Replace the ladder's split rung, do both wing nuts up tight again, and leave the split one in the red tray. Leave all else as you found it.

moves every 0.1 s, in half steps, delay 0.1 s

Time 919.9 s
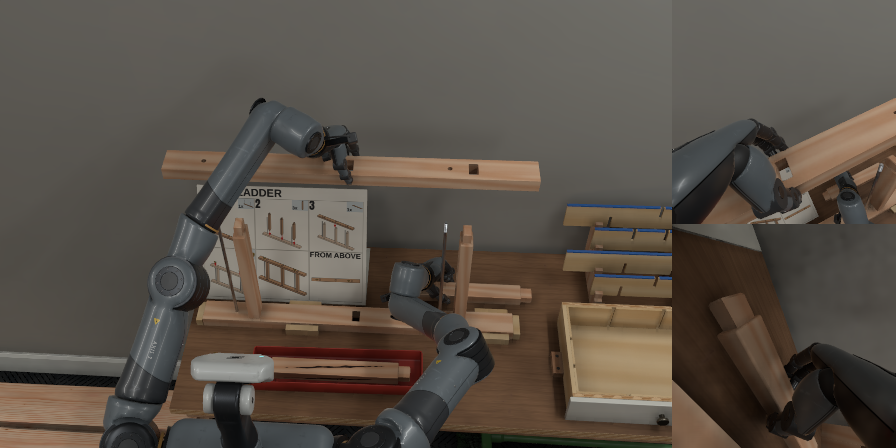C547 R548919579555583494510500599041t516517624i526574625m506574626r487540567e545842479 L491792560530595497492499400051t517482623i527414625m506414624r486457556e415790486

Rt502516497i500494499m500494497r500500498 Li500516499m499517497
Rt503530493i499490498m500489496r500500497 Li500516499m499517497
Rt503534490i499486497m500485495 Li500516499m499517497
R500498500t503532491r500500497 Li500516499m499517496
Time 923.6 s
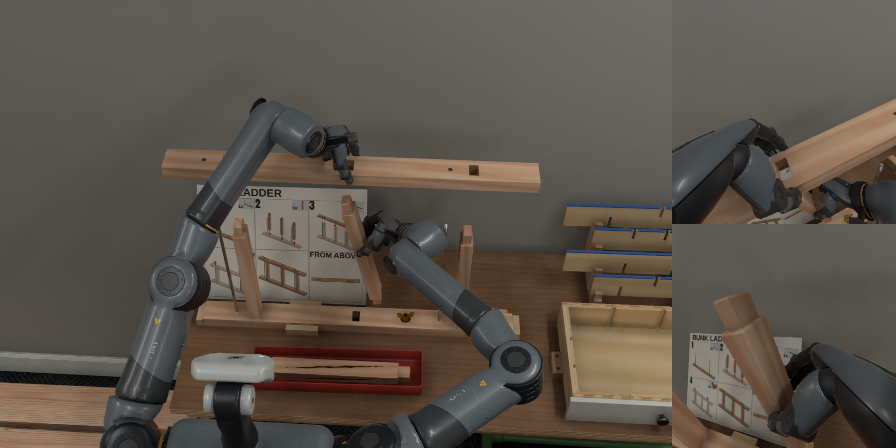C547 R496857565431572506510501600038t516519623i526573625m506574625r486543556e564822455 L491792560530595497492499400051t517482624i527414625m506414624r486457556e415790486

R487510473505498526500 Lt504469491i501516498m498517496
R492516482502498516500 Li501515499m498517496
R495516491501498509500 Lt504468491i501515499m498516496
R497512497t504527493 Li501515499m498516496
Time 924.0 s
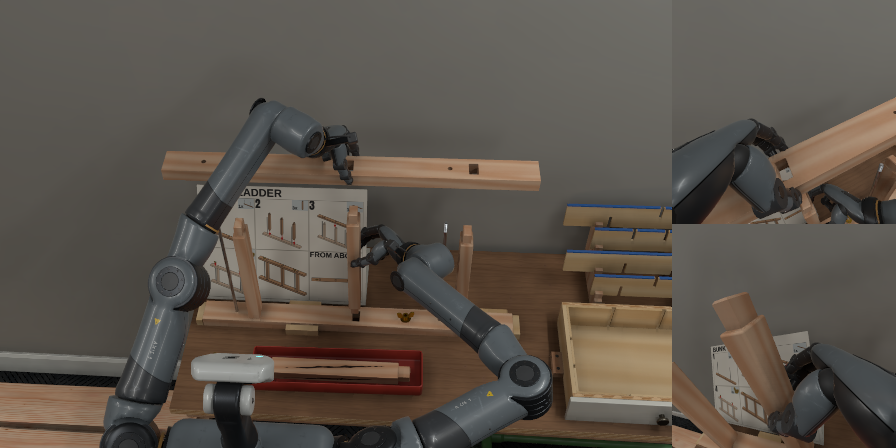C547 R493859560418557507509500600038t516519623i526573625m506574625r486543556e567825450 L491792560530595497492499400051t517482624i527415624m506415624r486457556e415790486

R499508497 Li501515499m498516496
Li501515499m498516496
Li501515499m498516496
Li501515499m498516497
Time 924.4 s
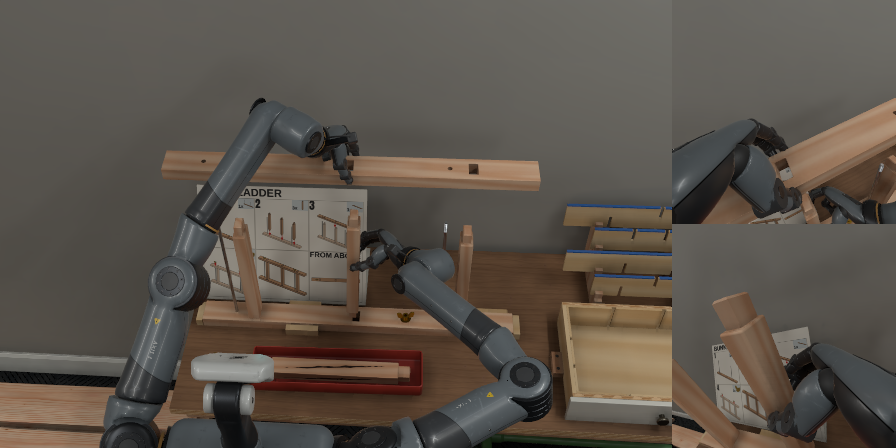C547 R493861560417556507508500600038t516519624i526573625m506574625r486543556e567827450 L491792560530595497492499400051t517482624i527415624m506415624r486457556e415790486

Li501515499m498516497
Li501515499m498516497
Li501515499m498516496
R499498497 Li501515499m498516496
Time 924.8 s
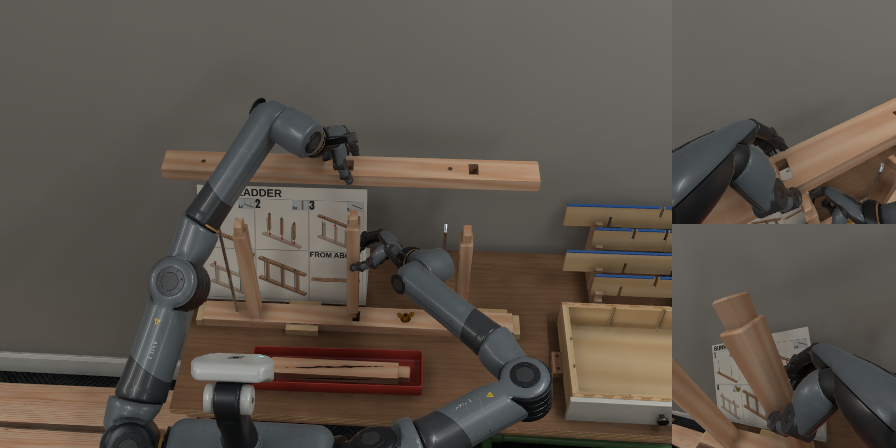C547 R493861560417556506508500600038t516519624i526573625m506574625r486543556e567826450 L491792560530595497492499400051t517482624i527415624m506415624r486457556e415790486

R497498497499502497500 Li501515499m498516496
R497500497500502496500 Li501515499m498516496
R497498497502502496500 Li501515499m498516497
R499500497502502496500 Li501515499m498516497
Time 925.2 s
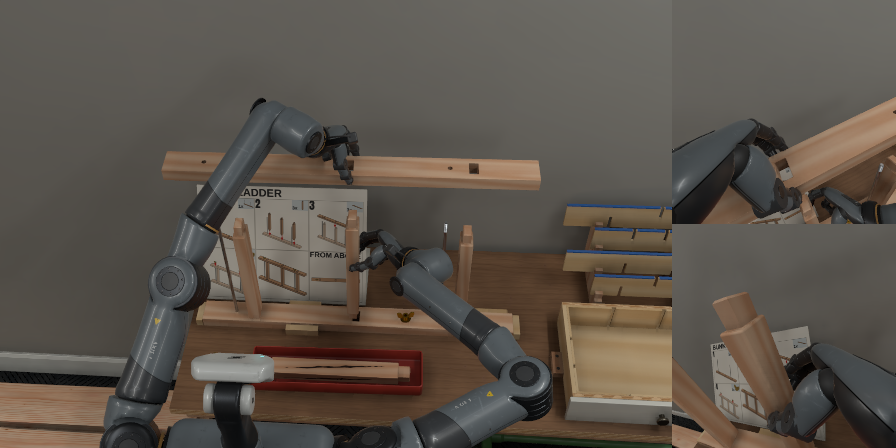C547 R493861560418557507509500600038t516519624i526573625m506574625r486543556e567826450 L491792560530595497492499400051t517482624i527415624m506415624r486457556e415790486

R499498497500502496500 Li501515499m498516497
Li501515499m498516496
R499498497500502500500 Li501515499m498516496
Li501515499m498516496
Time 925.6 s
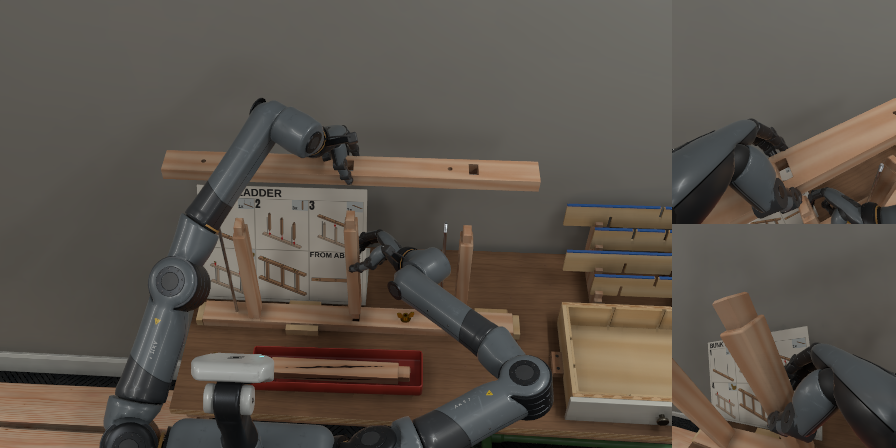C547 R492862560420559508510500599038t516519624i526573625m506574625r486543556e567825450 L491792560530595497492499400051t517482624i527415624m506415624r486457556e415790486

Li501515499m498516497
Li501515499m498516497
R501500498 Li501515499m498516497
R501504498 Li501515499m498516496
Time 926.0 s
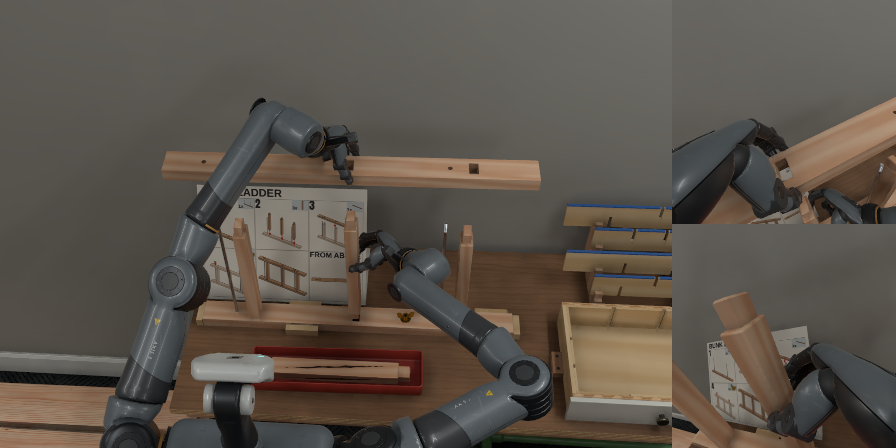C547 R492862559420559509511500599038t516519624i526573625m506574625r486543556e567825450 L491792560530595497492499400051t517482624i527415624m506415624r486457556e415790486

R501506498 Li501515499m498516496
R501508498 Li501515499m498516496
R501508498 Li501515499m498516497
R499510497 Li501515499m498516497
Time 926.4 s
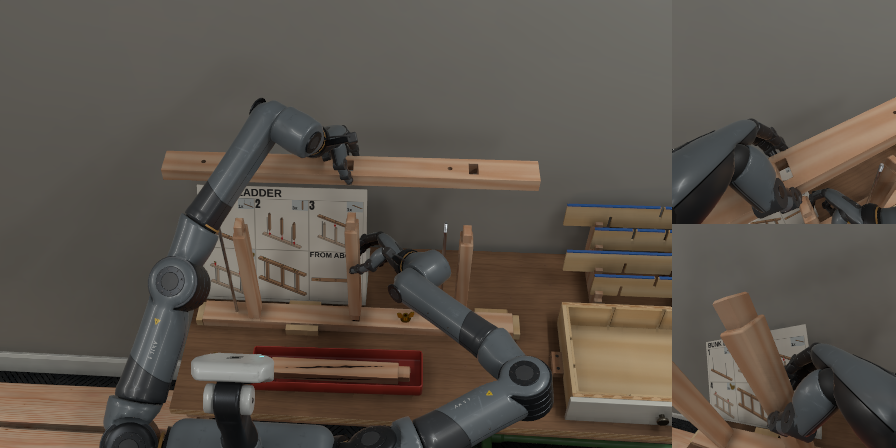C547 R493864560420559509511500599038t516519624i526573625m506574625r486543556e567825450 L491792560530595497492499400051t517482624i527415624m506415624r486457556e415790486

R499508497 Li501515499m498516497
R499508497 Li501515499m498516496
R499508497 Li501515499m498516496
R499510497 Li501515499m498516496
